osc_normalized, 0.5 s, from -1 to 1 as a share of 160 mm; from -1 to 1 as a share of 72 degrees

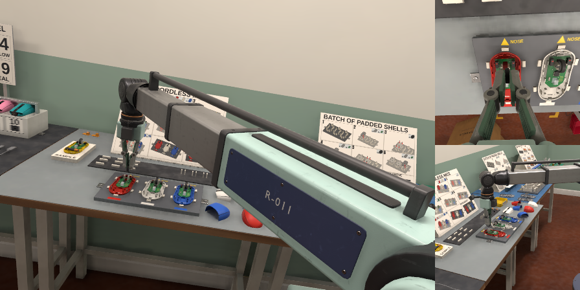R 532 -644 876, 0 0 -100, -100 -1 0, 6. Camera 290 207 1275, -2 -94 -33, -99 -3 16

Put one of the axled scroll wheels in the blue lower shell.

[0.003, 0.004, -0.065, 0.000, 0.000, 0.000, 1.00]
